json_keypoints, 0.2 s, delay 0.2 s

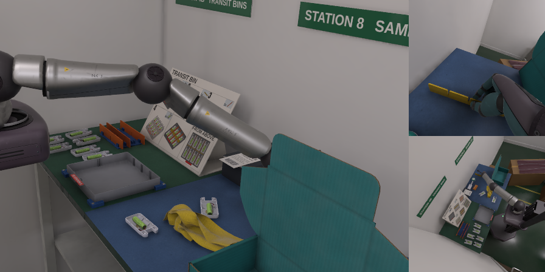R 674 -484 35, 34 -2 -94, -8 -100 -1, 0, tips 15 39 125, 16 56 126, 6 44 74, -10 40 66, -22 39 59. Base. Camera -122 -1023 651, 56 74 -37, 81 -59 5
{"arm": {"points": [632.8, -481.0, 148.0, 674.6, -473.9, 35.3, 672.9, -493.8, 35.2], "thumb": [15.2, 39.0, 124.7], "index": [16.0, 55.9, 125.7], "middle": [6.1, 43.5, 74.3], "ring": [-10.1, 40.0, 65.8], "little": [-21.8, 39.3, 59.5]}, "base": [0.0, 0.0, 0.000]}

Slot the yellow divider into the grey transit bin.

{"arm": {"points": [633.2, -481.4, 173.1, 675.0, -474.3, 60.4, 673.3, -494.2, 60.3], "thumb": [16.1, 45.7, 123.2], "index": [17.3, 50.1, 124.3], "middle": [6.1, 43.5, 71.9], "ring": [-10.1, 40.0, 63.3], "little": [-20.8, 39.3, 57.5]}}
